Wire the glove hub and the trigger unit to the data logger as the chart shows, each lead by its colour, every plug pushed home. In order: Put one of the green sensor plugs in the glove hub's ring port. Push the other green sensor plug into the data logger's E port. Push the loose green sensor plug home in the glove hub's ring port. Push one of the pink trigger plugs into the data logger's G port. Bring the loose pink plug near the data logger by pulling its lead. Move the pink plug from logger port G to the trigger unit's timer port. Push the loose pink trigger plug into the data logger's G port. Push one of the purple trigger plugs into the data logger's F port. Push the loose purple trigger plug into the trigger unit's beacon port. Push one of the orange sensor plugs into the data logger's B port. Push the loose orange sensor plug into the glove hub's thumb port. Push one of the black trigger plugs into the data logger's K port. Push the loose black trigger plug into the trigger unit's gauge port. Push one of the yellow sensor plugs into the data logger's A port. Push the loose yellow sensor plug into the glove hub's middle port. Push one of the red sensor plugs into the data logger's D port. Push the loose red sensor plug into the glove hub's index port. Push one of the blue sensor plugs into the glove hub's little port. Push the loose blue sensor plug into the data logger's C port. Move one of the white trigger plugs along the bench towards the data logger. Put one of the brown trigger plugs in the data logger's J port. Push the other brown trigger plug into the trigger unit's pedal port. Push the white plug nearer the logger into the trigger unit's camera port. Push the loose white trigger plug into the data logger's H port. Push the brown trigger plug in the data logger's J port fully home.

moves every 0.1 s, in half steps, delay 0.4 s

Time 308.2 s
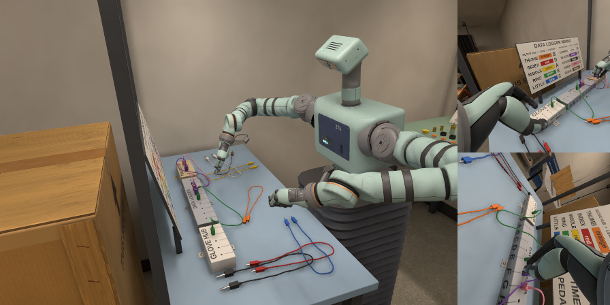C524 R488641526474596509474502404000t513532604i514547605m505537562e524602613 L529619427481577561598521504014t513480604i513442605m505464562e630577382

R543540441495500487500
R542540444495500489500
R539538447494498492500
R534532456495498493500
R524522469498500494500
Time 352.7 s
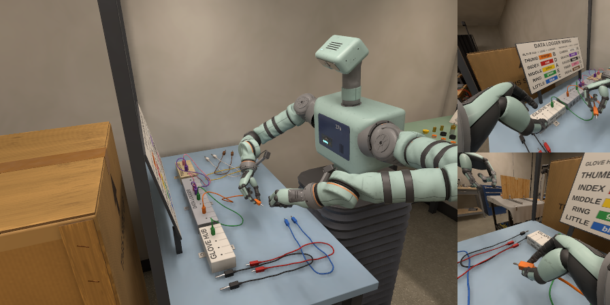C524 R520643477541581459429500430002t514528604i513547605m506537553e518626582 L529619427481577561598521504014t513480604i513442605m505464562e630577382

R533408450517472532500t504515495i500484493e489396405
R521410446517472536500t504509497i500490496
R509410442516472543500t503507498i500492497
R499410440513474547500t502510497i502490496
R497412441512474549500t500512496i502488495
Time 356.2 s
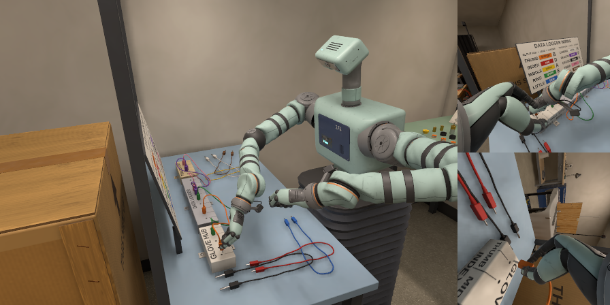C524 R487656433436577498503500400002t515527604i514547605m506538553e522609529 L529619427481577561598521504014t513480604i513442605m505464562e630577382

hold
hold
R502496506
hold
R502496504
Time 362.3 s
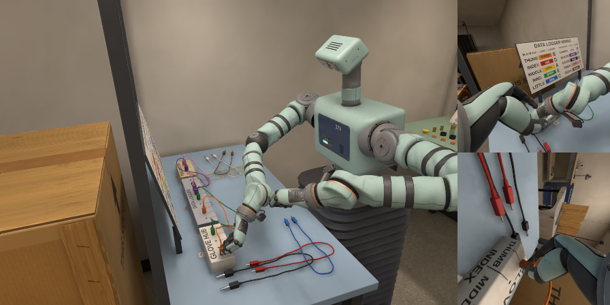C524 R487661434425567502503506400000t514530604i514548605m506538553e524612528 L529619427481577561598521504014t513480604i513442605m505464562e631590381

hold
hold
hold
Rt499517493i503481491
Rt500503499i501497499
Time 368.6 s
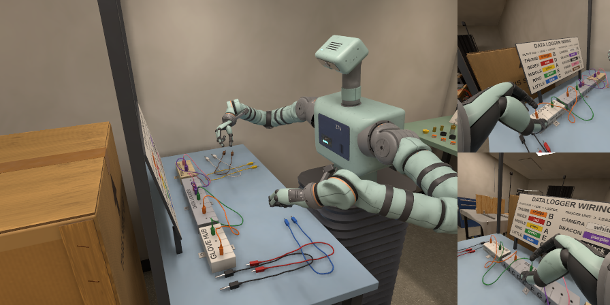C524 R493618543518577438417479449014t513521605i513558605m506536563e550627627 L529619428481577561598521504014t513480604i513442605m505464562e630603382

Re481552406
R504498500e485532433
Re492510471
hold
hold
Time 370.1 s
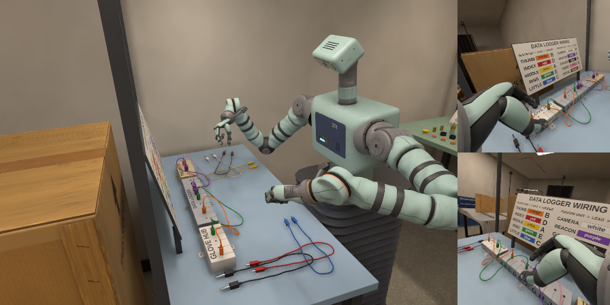C524 R490618555518577439417479449014t513521605i513558605m506536563e542649613 L525619439481577561598521504014t513480604i513442605m505464562e626603394

B500438498
B499442499
B499448499
B500456499
B500466499
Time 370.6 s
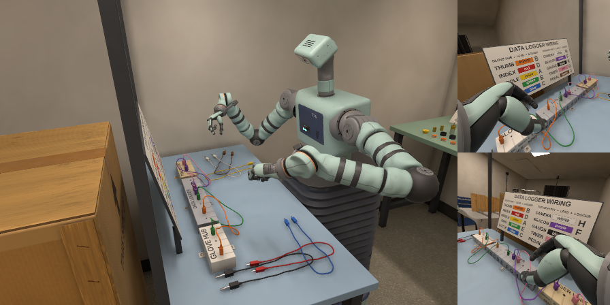C524 R481618588517577439416479450014t513521605i513558605m506536563e533648645 L515619472481577561598521503014t513480604i513442605m505464562e616603426

B500477500
B500489500
hold
hold
hold
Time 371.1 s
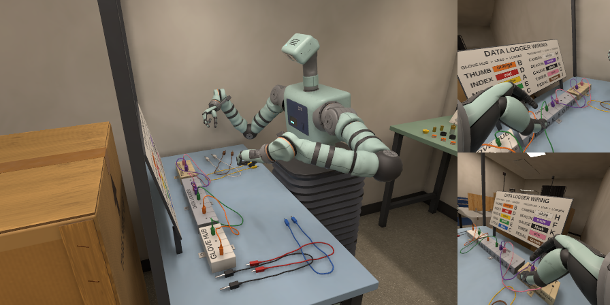C524 R475619611517577438416479450014t513521605i513558605m506536563e527648666 L509618495482578560598521503014t513480604i513442605m505464562e610603447

hold
hold
L501502493500494500500t500501500i500499500
L504512472502484499500
L505524450503472497500
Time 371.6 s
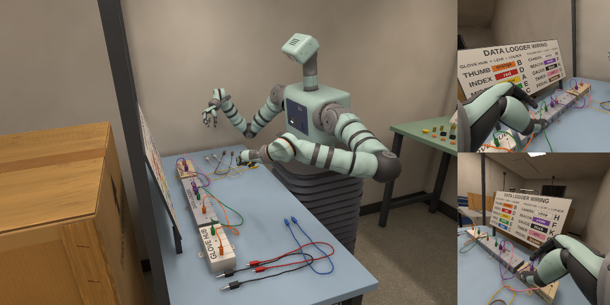C524 R475618610517577439416479450014t513521605i513558605m506536563e527649667 L509619494482577561598521503014t513480604i513442605m505464562e609603448

L506532430505462496500
L504540416507450497500e540496507
L505546407507442497500e539512510
L504542410507440497500e527536513
L504534414510438498500e518560517
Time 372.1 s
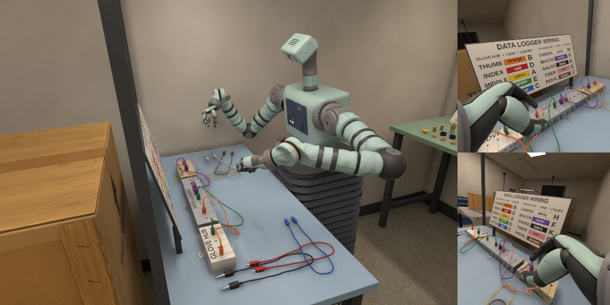C524 R475618610517577439416479450014t513521605i513558605m506536563e527649667 L509624484471576558596519523016t513480604i513441605m505464562e616602449

L503528417510436498500e508576520
L501522424509436501500
L500518426508436503500
L499520429508436503500
L500524431508438503500
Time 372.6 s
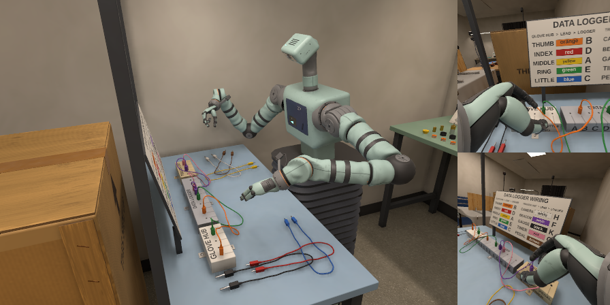C524 R475618610517577439416479450014t513521605i513558605m506536563e527649667 L509635459445572541569511572016t513481604i513441605m505464562e623613453

L499530435506444504500
L498540438506452504500
L497546441504458505500
L498552442502462506500e465540525
L499554444502466504500
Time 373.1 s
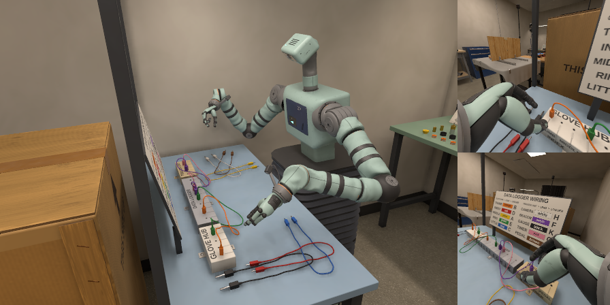C524 R475618610517577439416479450014t513521605i513558605m506536563e527649667 L508642438428568510519505598016t513481604i513441605m505464562e617632460

L499550451503470503500
L498542460502474504500
L498528473501482502500
L499516483500488500500
L501506493
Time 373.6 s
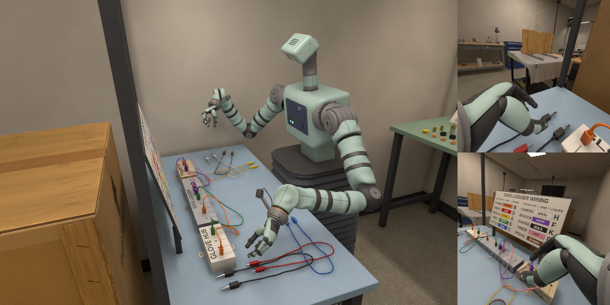C524 R475618610517577439416479450014t513521605i513558605m506536563e527648667 L507657421425565488485501599016t513481604i513441605m505464562e608642466

hold
L501498502
hold
hold
hold
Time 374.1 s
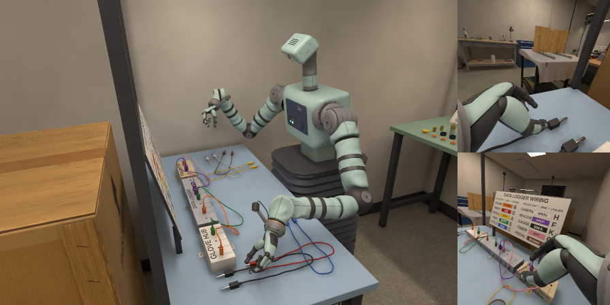C524 R475618610517577439416479450014t513521605i513558605m506536563e527648667 L507662416426565481475500597016t513481604i513441605m505464562e604645468

hold
L495502498501498502500
L486510497501496502500
L472520494500494500500
L464530491500492500500
L465532493500490500500e454504508
L472530496500492500500
L487524499
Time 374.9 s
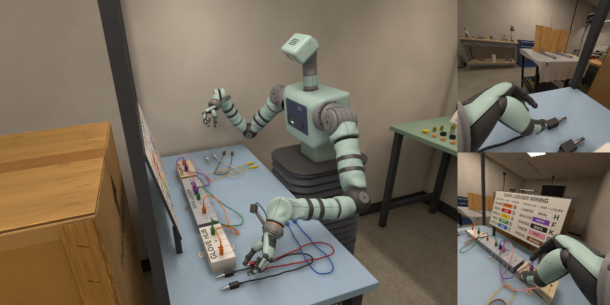C524 R475618610517577439416479450014t513521605i513558605m506536563e527648667 L504664415426564480473500596016t513481604i513441605m505464562e599646470

L496518502501498502500
L502514499
L502508499
hold
hold
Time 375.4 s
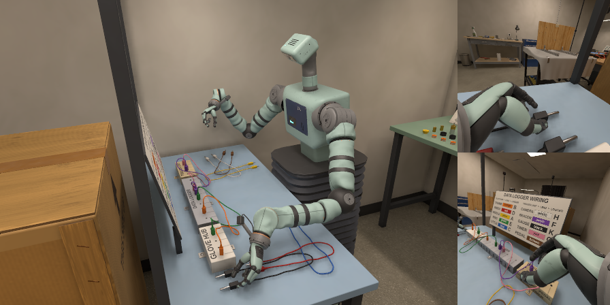C524 R475618610517577439416479450014t513521605i513558605m506536563e527649667 L497673413428565475467500595016t513481604i513441605m505464562e591648472

hold
hold
hold
hold
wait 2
Lt500495500i500504500
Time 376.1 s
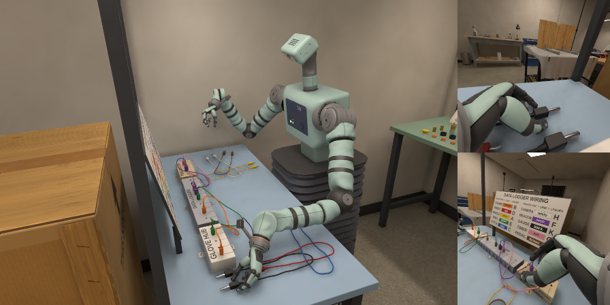C524 R475618610517577439416479450014t513521605i513558605m506536563e527649667 L497675413428564475467499594016t513481604i513441605m505464562e591648472

L503496501
hold
Lt500496500i500504500
Lt500497500i500504500
Lt500497500i500504500
Lt500496500i500504500
Li500505500
Lt500497499i501504499
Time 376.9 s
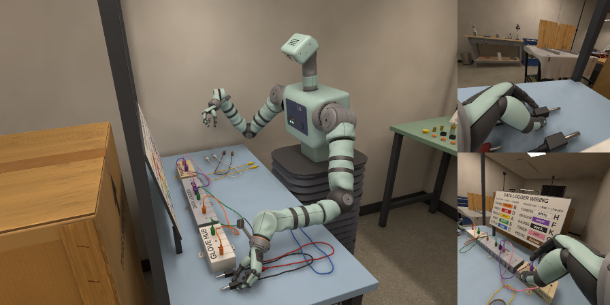C524 R475618610517577439416479450014t513521605i513558605m506536563e527649667 L497675413428564475467499594007t513475604i513446605m505464562e591648472

Lt501488496i502513495m500500498
Lt502479491i504520490m500500497
Lt502477490i504521490
Lt502476490i504521490m500500497
Lm500500497
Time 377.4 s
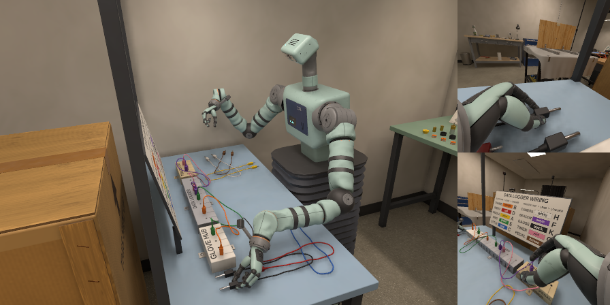C524 R475618610517577439416479450014t513521605i513558605m506536563e527649667 L497675413428564475467499594004t513473604i513450605m505464562e591648472

hold
Lm500500497
hold
hold
L502488499t503477490m500500498
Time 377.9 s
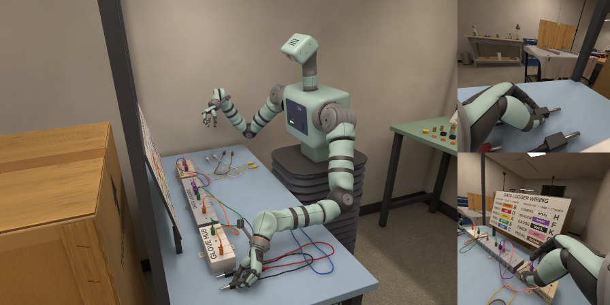C524 R475618610517577439416479450014t513521605i513558605m506536563e527649667 L497675413428564475467499594002t513472604i514450605m505463557e591648472

L502478499
L503466501
L503454503500502500500t504477490m500499498
L508444503501510497500e513482479
L516440507503518492500e526472468
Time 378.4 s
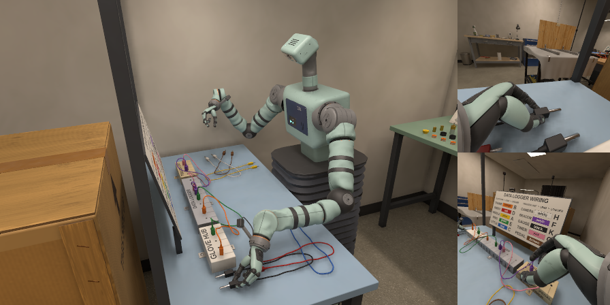C524 R475618610517577439416479450014t513521605i513558605m506536563e527649667 L497673413428564475467499594002t512472604i514450605m505463554e591647472

L527432508507532486500e543456456
L537426511511546480500e556438447
L541424516510552477500e558422441
L540424518507554475500
L538424519506556474500
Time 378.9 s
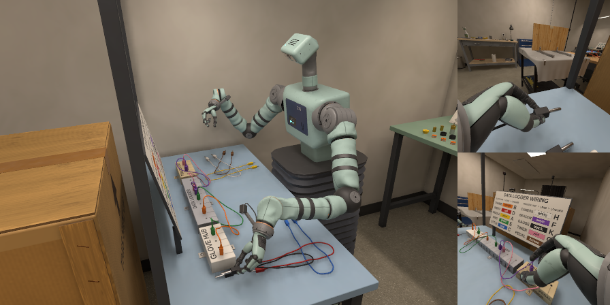C524 R475619610517577438416479450014t513521605i513558605m506536563e527649667 L500658415429569487481498598003t513472604i514450605m505462552e597641465

L539422521505558474500
L541422520500558474500
L541420520498558475500
L539422521496558474500
L539424521494558474500e493438488
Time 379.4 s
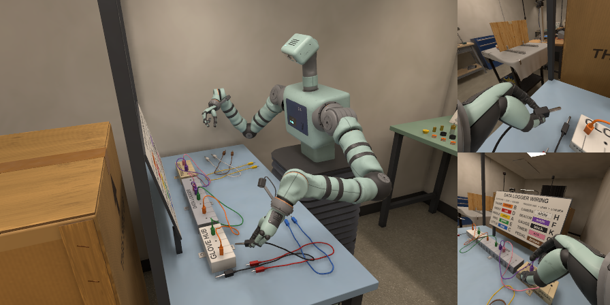C524 R475618610517577439416479450014t513521605i513558605m506536563e527649667 L512639420451584523530491595003t513472604i514450605m505462552e611619452

L539424521490556476500e490444491
L538422523486558477500e491440493
L536420524485558478500e490440496
L534418525480556482500
L530414520473554487500
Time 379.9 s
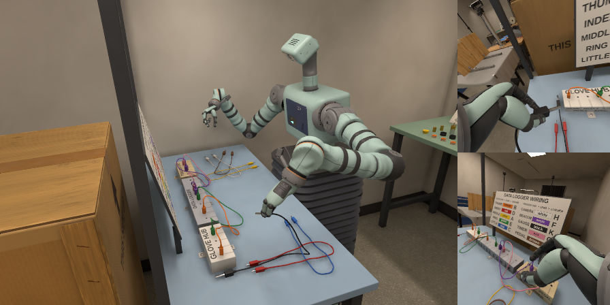C524 R475618610517577439416479450014t513521605i513558605m506536563e527648667 L523619426489594534572484567003t514472604i514450605m505462552e612600448

L525410518466552492500
L520406518462550498500
L518404518460548502500
L519404516461548505500e497476503
L519406516463548509500e492486501
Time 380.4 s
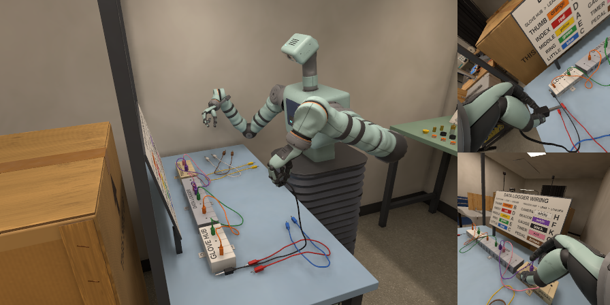C524 R475618610517577439416479450014t513521605i513558605m506536563e527649667 L532597431515599508595483526003t514472604i514450605m505462552e611584447

L521406515462546513500
L521408515463544515500
L521408515465544519500
L523408514466542523500
L524410512467542524500
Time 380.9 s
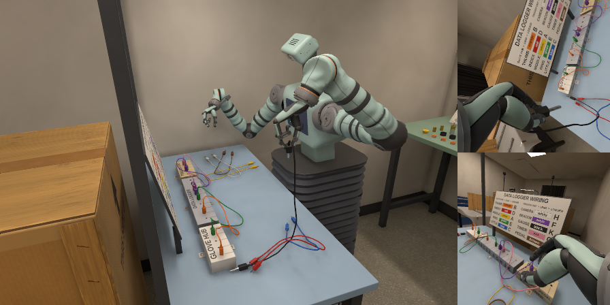C524 R475619610517577439416479450014t513521605i513558605m506536563e527649667 L536571434501594466599493485003t514472604i514450605m505462552e610578448

L522410511469542526500e485494500
L522412511473540528500e480492499
L521420509477536529500
L516440507483526522500
L510460504489516515500
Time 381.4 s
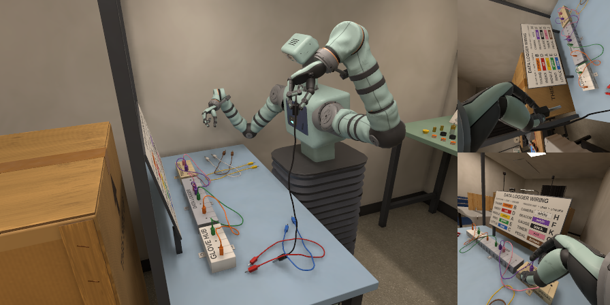C524 R475618610517577439416479450014t513521605i513558605m506536563e527649667 L541546436463575445584502446003t514472604i514450605m505462552e607576448

L506478504
L503490503499502503500
hold
L502498504
hold
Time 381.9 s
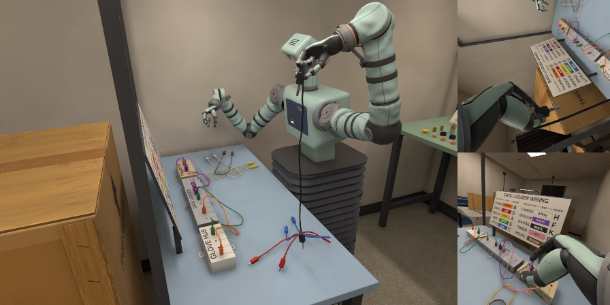C524 R475618610517577439416479450014t513521605i513558605m506536563e527649667 L543531437439559447570508429003t514472604i514450605m505462552e605573449

hold
hold
hold
hold
L502498504
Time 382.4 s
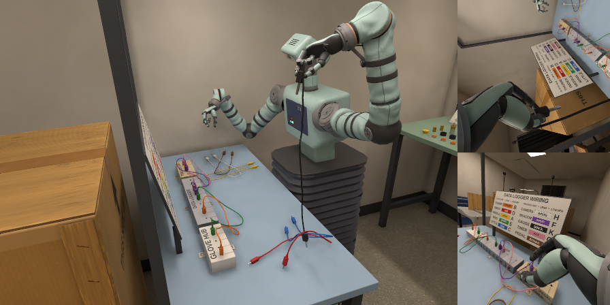C524 R475618610517577439416479450014t513521605i513558605m506536563e527649667 L543531437439558447569508428003t514472604i514450605m505462552e605574449

hold
hold
L503496503
hold
hold
hold
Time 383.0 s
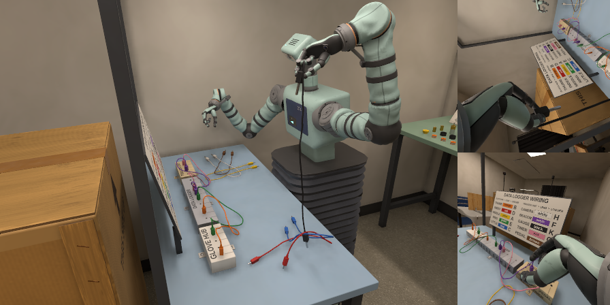C524 R475618610517577439416479450014t513521605i513558605m506536563e527649667 L543531437439559447569508429003t514472604i514450605m505462552e605574448

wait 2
L508496510502500504500
L516494517504498509500
L523494525508496514500
L531494533512496519500
L536494539514496523500
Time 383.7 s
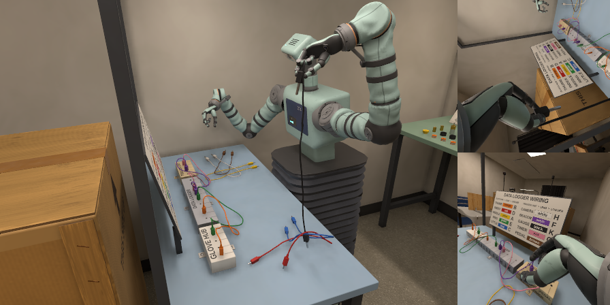C524 R475618610517577439416479450014t513521605i513558605m506536563e527649667 L544531438438558447569509429003t514472604i514450605m505462552e604574448

L538492540514494524500
L538492540514494524500
L536494541514494524500
L535494542514494523500
L533494543510496520500
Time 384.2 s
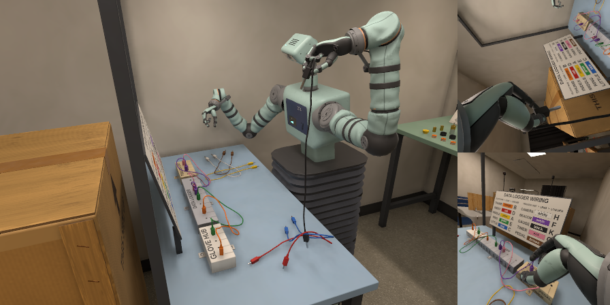C524 R475618610517577439416479450014t513521605i513558605m506536563e527649667 L552530447430551450569530434003t514472604i514450605m505462552e602584447

L523494547505498513500
L514494550502502506500e500494500
L508496551499504498500
L502496553496506495500
L501496554493506494500t501477490
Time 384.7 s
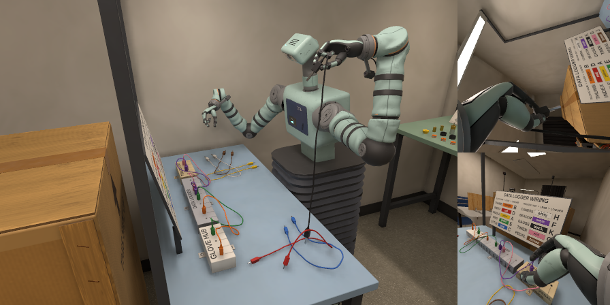C524 R475618610517577439416479450014t513521605i513558605m506536563e527649667 L560529458423541451564550442003t514472604i514450605m505462552e602589446

L503496549493506494500
L503496538496506495500
L502498525
L503498512499502498500
hold
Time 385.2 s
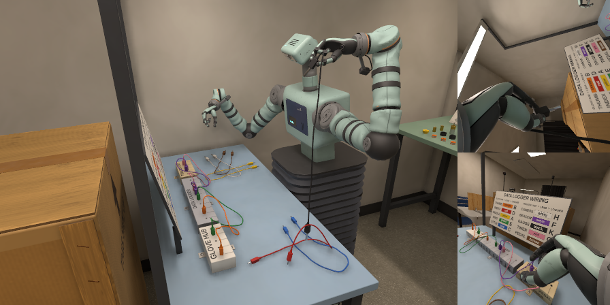C524 R475618610517577439416479450014t513521605i513558605m506536563e527649667 L561529472423542452563545437003t514472604i514450605m505462552e605584447

hold
hold
hold
hold
hold
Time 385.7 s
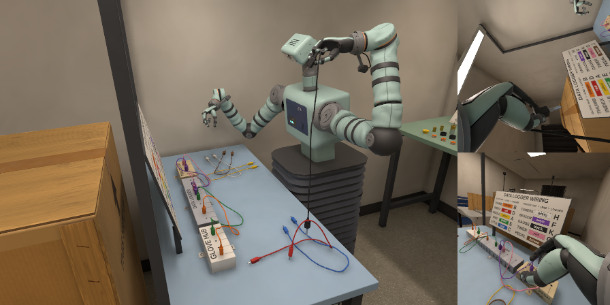C524 R475618610517577439416479450014t513521605i513558605m506536563e527649667 L561529475423543453563544436003t514472604i514450605m505462552e606582447

hold
hold
hold
hold
hold
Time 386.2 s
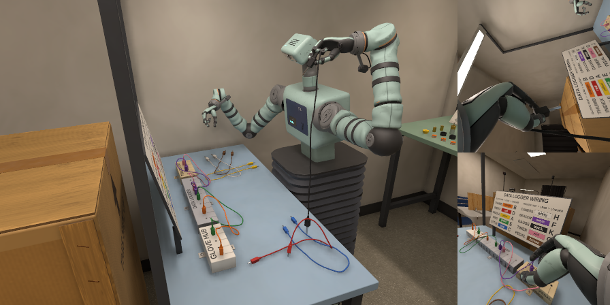C524 R475618610517577439416479450014t513521605i513558605m506536563e527649667 L561529475423543453563544436003t514472604i514450605m505462552e606582447

hold
hold
hold
hold
hold
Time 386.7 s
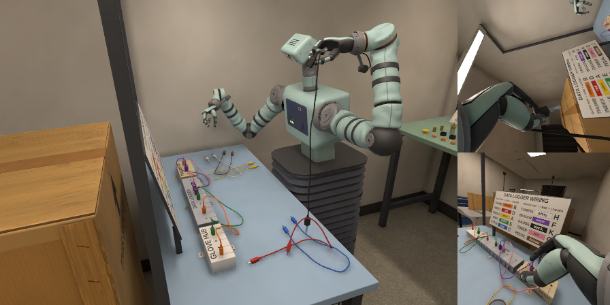C524 R475618610517577439416479450014t513521605i513558605m506536563e527649667 L561529475423543453563544436003t514472604i514450605m505462552e606582447

hold
hold
hold
hold
hold
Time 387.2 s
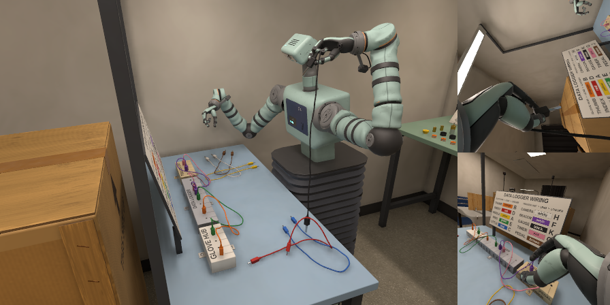C524 R475618610517577439416479450014t513521605i513558605m506536563e527649667 L561529475423543453563544436003t514472604i514450605m505462552e606582447

L500490504
L497480508
L493466514
L490454517
L486448519
